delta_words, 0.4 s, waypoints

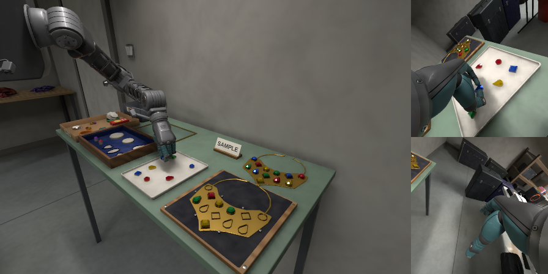R -478 191 394, 0 100 0, 44 0 -90, 96, tips 15 -12 123, 21 106 124, 4 106 125, -13 107 122. L -156 366 662, -1 100 0, -50 -1 87, 4, tips 17 -32 106, 18 -60 108, 6 -44 70, -10 -40 62. Base. Camera 394, -1 39 92, 100 2 0

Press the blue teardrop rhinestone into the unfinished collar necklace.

R left 1 up 1 L right 50 up 10 near 80 ccw 6 close 4t500494497i501508496m500500495r500499495 B500500500
